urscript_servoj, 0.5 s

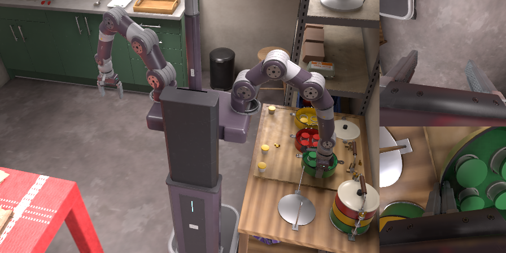R joints 95 42 61 60 -2 15 -3, 27 -551 79, -1 -1 -100, 100 0 -1, 6. L joints 72 25 26 104 0 24 -72, 172 527 267, 0 0 -100, 0 100 0, 94. Torso joints 885. Base. Camera -1183 -337 1396, 71 23 -67, 27 -96 -5
servoj([1.6569, 0.7387, 1.0726, 1.0544, -0.0348, 0.2625, -0.0551]) # right
rq_move(239) # right
servoj([1.2500, 0.4446, 0.4573, 1.8144, -0.0018, 0.4259, -1.2483]) # left
rq_move(0) # left
set_torso([0.885])
set_base([0.000, 0.000, 0.0000])

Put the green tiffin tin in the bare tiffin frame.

servoj([1.6723, 0.3197, 1.0426, 1.3366, 0.0003, 0.4303, -0.1317]) # right
rq_move(255) # right
servoj([1.2506, 0.4459, 0.4571, 1.8133, -0.0009, 0.4266, -1.2497]) # left
set_base([0.000, 0.000, -0.0003])
